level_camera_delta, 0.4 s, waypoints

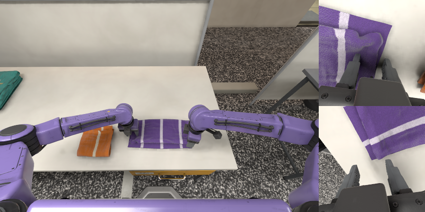R 151 643 260, 0 100 0, 24 0 97, 54. L -153 726 330, 3 100 0, -100 3 -1, 45. Base. Head 0 54. Camera 1524, 0 81 58, 100 0 0

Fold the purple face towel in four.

R500500500 L502502500500500499490 E500500
